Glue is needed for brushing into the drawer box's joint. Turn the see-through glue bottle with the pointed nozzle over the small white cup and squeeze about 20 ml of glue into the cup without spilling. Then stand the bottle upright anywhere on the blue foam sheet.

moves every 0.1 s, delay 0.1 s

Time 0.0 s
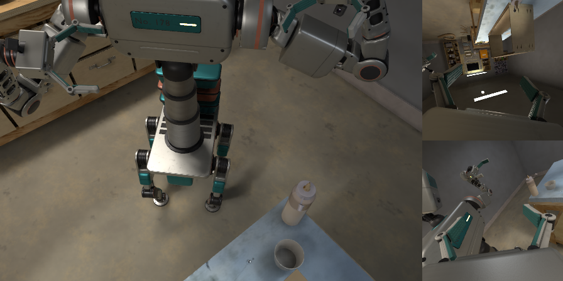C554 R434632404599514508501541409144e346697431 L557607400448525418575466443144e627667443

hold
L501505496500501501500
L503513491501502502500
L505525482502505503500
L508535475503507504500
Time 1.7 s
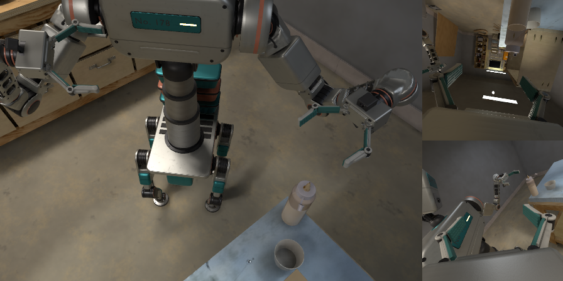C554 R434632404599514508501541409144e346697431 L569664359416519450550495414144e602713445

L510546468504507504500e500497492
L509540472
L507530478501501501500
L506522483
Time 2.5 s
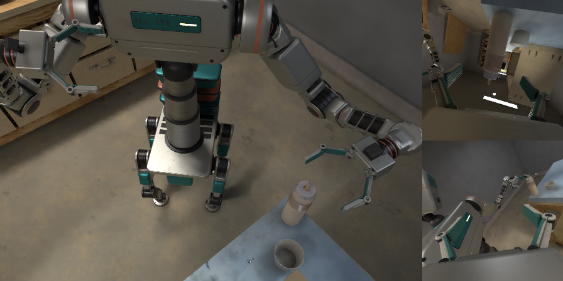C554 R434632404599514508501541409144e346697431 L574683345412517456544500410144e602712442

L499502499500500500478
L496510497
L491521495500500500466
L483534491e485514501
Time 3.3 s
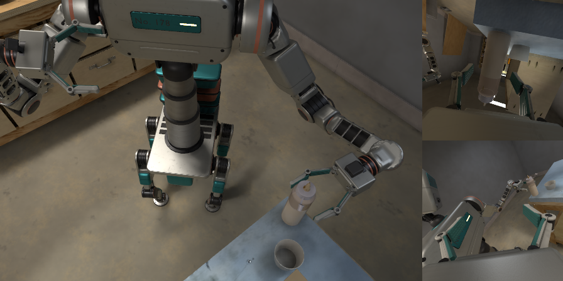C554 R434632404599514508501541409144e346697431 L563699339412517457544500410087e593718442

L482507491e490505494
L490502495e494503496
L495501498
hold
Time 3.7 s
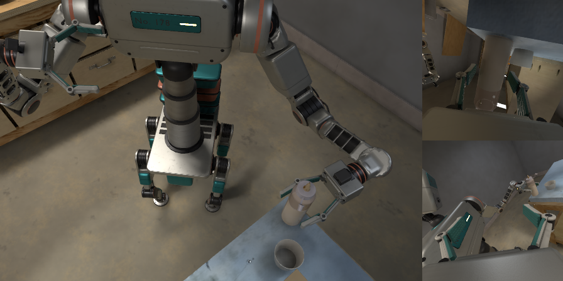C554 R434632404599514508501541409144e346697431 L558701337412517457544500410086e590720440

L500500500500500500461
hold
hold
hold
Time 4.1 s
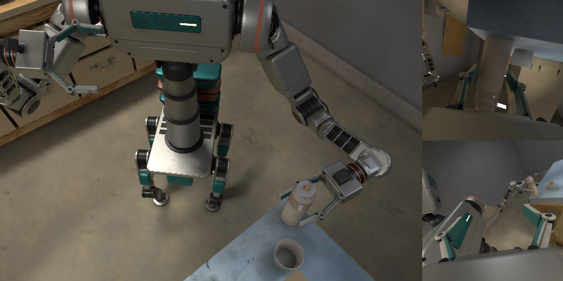C554 R434632404599514508501541409144e346697431 L558701337412517457544500410056e590720440

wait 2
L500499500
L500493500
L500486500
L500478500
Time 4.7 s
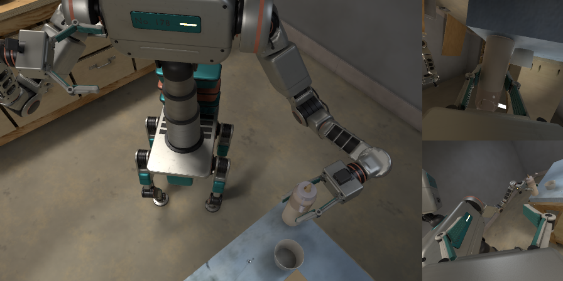C554 R434632404599514508501541409144e346697431 L558698337412517457544500410058e591719440

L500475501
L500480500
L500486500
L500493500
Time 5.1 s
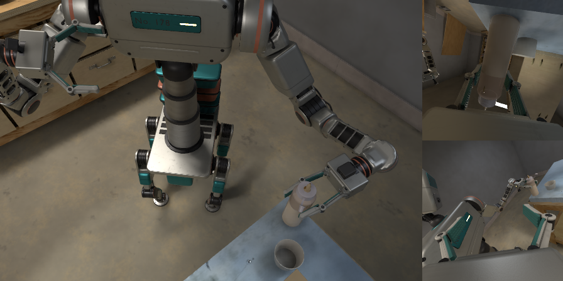C554 R434632404599514508501541409144e346697431 L558691337412517457544500410058e593717438

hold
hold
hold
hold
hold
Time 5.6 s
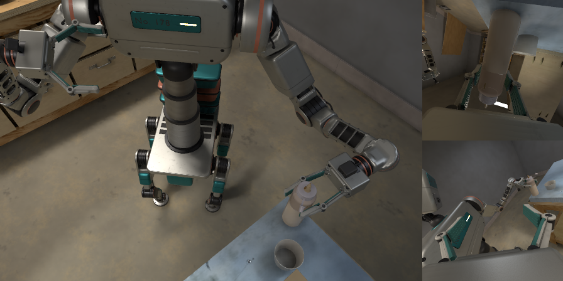C554 R434632404599514508501541409144e346697431 L558691337412517457544500410058e593717438

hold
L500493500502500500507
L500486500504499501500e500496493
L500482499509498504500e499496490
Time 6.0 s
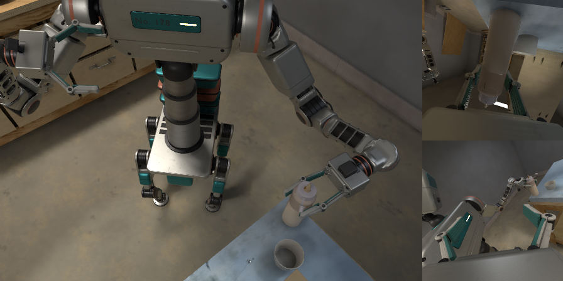C554 R434632404599514508501541409144e346697431 L558690337412518457544501410057e593716437

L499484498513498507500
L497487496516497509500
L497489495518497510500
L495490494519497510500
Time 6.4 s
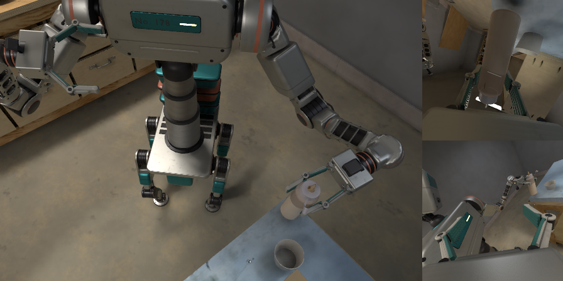C554 R434632404599514508501541409144e346697431 L558685336411518457546520413057e592715433

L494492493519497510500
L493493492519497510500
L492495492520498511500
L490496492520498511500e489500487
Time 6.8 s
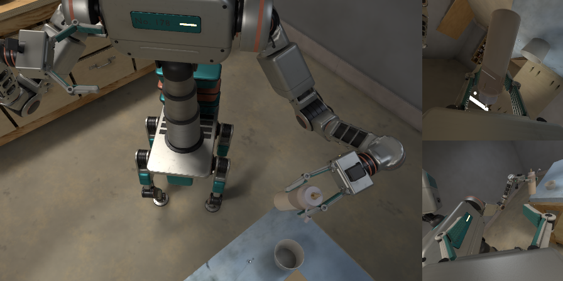C554 R434632404599514508501541409144e346697431 L555682333410516459544549424057e590714429

L488497493520498510500e487501487
L487498493519498510500
L487499494519499510500
L487500495520499510500
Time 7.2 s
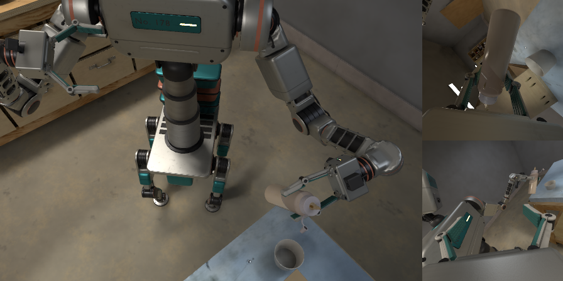C554 R434632404599514508501541409144e346697431 L551681331409515461537571440057e586715425

L486499495520499510500
L486499496520499510500
L485499497520500510500
L486500497520500510500
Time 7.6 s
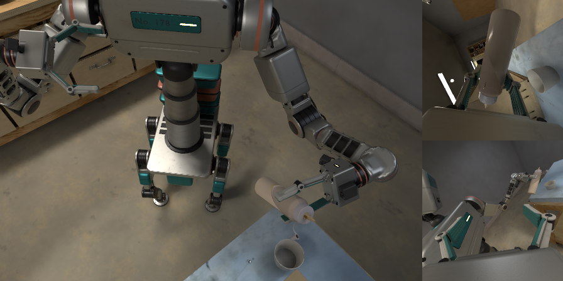C554 R434632404599514508501541409144e346697431 L546681329408513463529586457057e582715422

L486500497520500509500e486501491
L487500498520500509500
L488499498521500509500
L490500498521500509500
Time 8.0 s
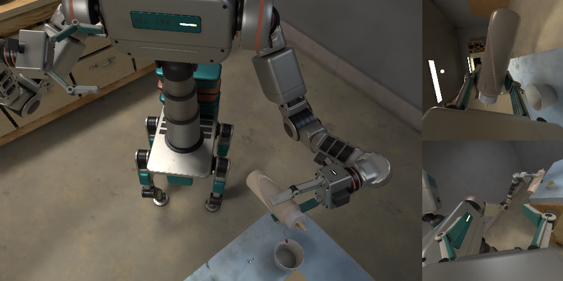C554 R434632404599514508501541409144e346697431 L541682328406511467519596480058e577715419

L491500498521501509500
L492501498520501509500
L494501498520500508500
L496500498521500508500e492499493
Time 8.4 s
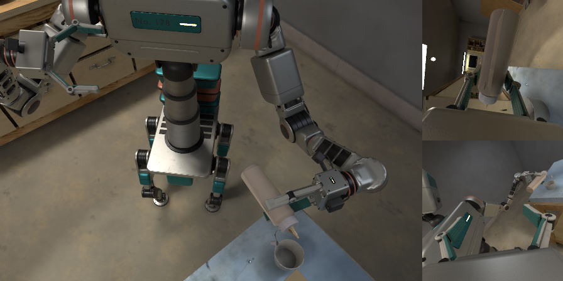C554 R434632404599514508501541409144e346697431 L538682327405509470508600506058e575715417

L498500497521500508500e493497492
L500500496521501508500
L501501496521500507500
L502501495521500507500
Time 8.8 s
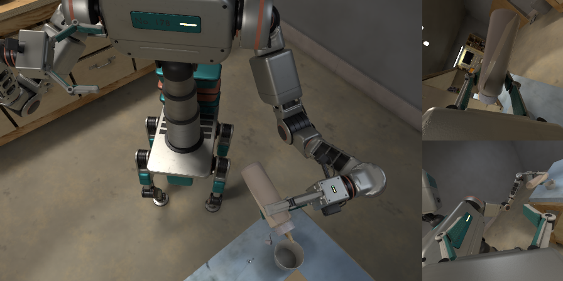C554 R434632404599514508501541409144e346697431 L538682326404507473498595532058e573714415

L502500494521500506500
L502500493521500507500
L503500492521500506500e496493490
L503500491520500506500
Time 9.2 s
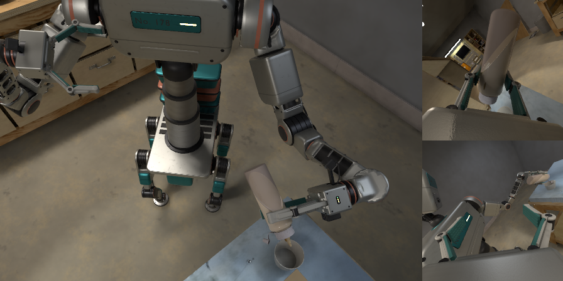C554 R434632404599514508501541409144e346697431 L538683324403506475491583556057e572712412

L503500490521499506500
L502500489521499506500
L503501488521499506500
L503500488521499505500
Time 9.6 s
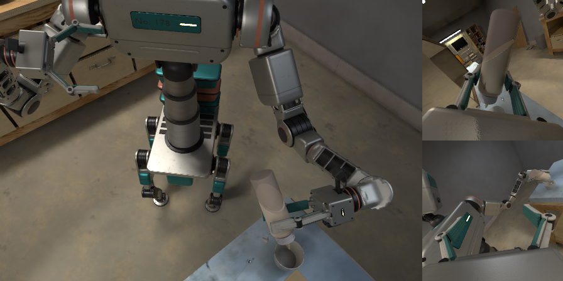C554 R434632404599514508501541409144e346697431 L539683320403505476485564575057e572709408

L503500487520498505500
L503500488518498504500
L502500490515499504500
L502499493512499503500
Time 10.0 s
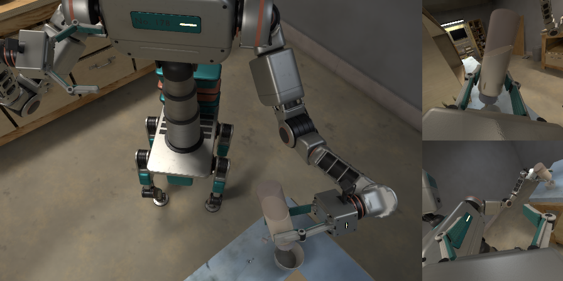C554 R434632404599514508501541409144e346697431 L540683315403506476480541589057e572705405

L501499495508499502500
L501499497
L500499499502500500500
hold
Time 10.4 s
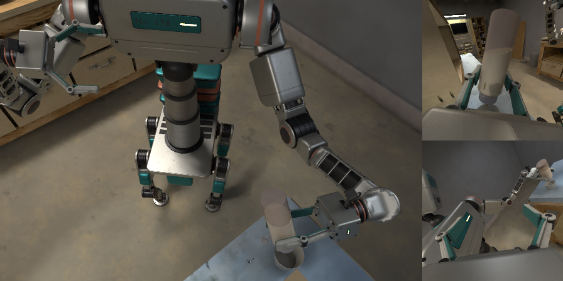C554 R434632404599514508501541409144e346697431 L541683314403506475479534591057e572704404

L500499500
hold
L500499500500500501490
hold
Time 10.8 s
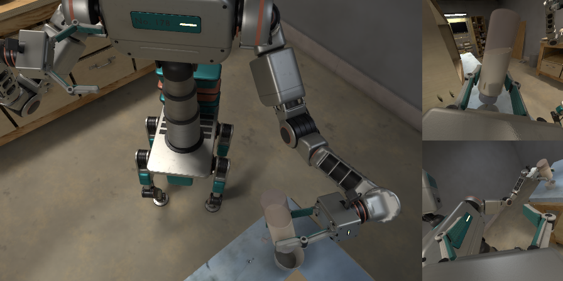C554 R434632404599514508501541409144e346697431 L541683314403506476479534592057e572703404

hold
hold
hold
hold
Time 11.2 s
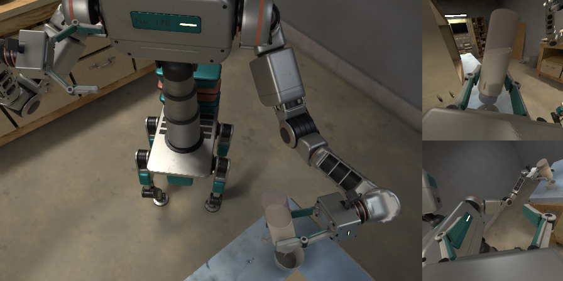C554 R434632404599514508501541409144e346697431 L541683314403505476479533592057e572703404

hold
hold
hold
hold
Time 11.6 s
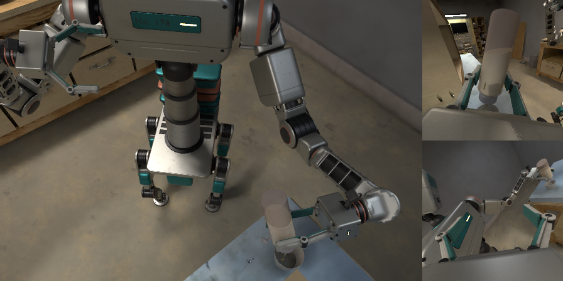C554 R434632404599514508501541409144e346697431 L541683314403505476479533592057e572703404

hold
hold
hold
hold
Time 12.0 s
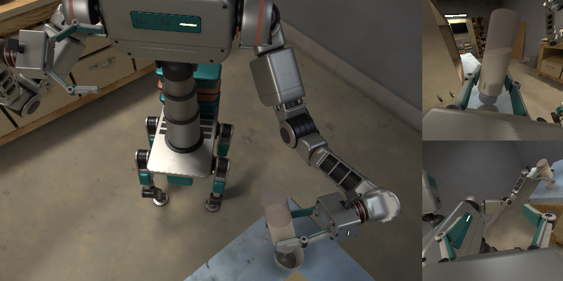C554 R434632404599514508501541409144e346697431 L541683314403505476479533592057e572703404

hold
hold
hold
hold
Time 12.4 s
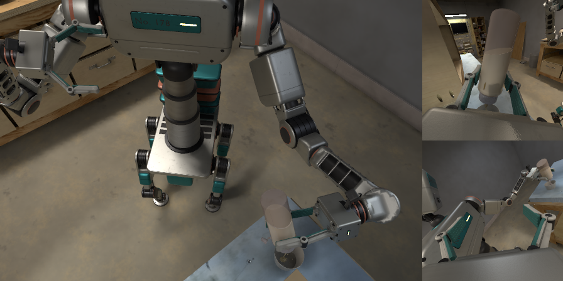C554 R434632404599514508501541409144e346697431 L541683314403505476479533592057e572703404

hold
hold
hold
hold
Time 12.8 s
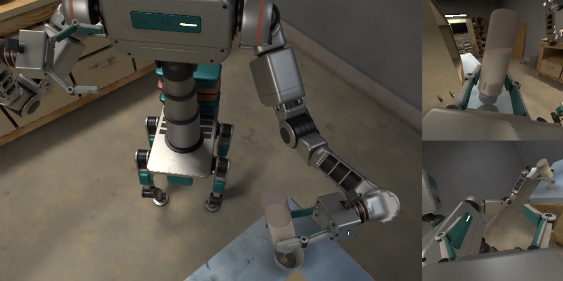C554 R434632404599514508501541409144e346697431 L541683314403505476479533592057e572703404

hold
hold
hold
hold
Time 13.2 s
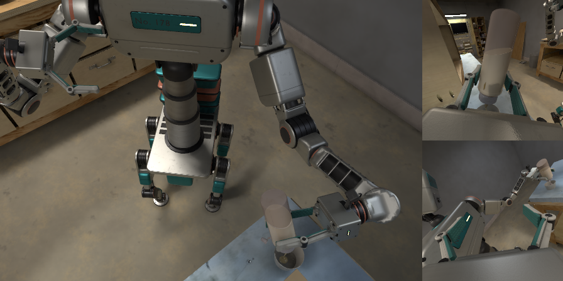C554 R434632404599514508501541409144e346697431 L541683314403505476479533592057e572703404

hold
hold
hold
hold
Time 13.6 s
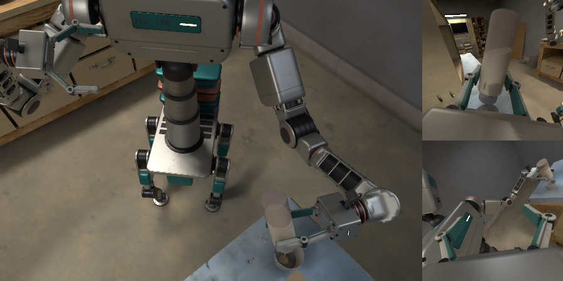C554 R434632404599514508501541409144e346697431 L541683314403505476479533592057e572703404

hold
hold
hold
hold
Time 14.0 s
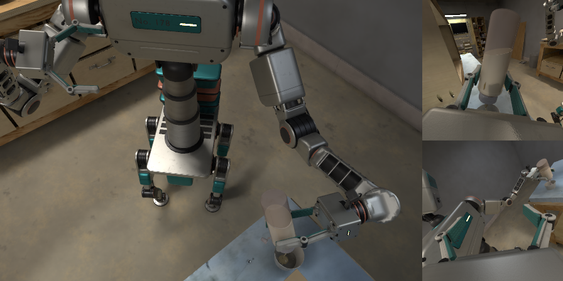C554 R434632404599514508501541409144e346697431 L541683314403505476479533592057e572703404

hold
hold
hold
hold
